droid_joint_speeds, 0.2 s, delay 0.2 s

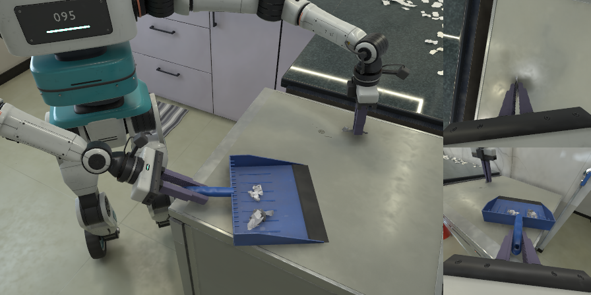R joints 90 -1 -126 76 -111 -3 -149, 504 229 38, 22 82 -53, 97 -25 0, 22. L joints 65 78 -71 50 -94 78 -143, 390 729 26, 4 10 -99, 91 -42 0, 9. Torso joints 372. Camera 1060 128 728, -70 19 -69, 28 96 -2

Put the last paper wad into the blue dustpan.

[0.01, -0.01, -0.02, -0.01, 0.00, -0.01, 0.01, 1.00, 0.30, 0.07, 0.16, 0.47, -0.18, 0.50, 0.38, 0.94, 0.000]
